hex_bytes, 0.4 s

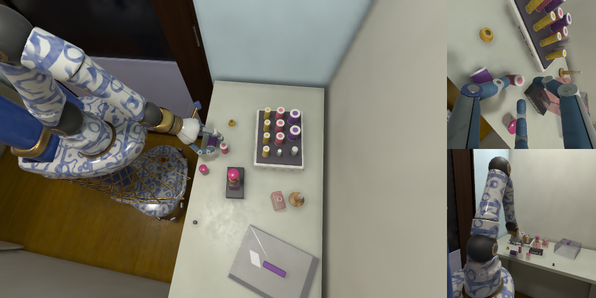R -110 730 314, 68 73 -5, 31 -35 -89, 45, tips 0 -31 147, 26 15 147, -27 15 146. Base. Camera 831, -10 93 36, 99 10 0

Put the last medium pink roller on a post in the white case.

7F3801840800800800ADF800800800800800800800800800800800800
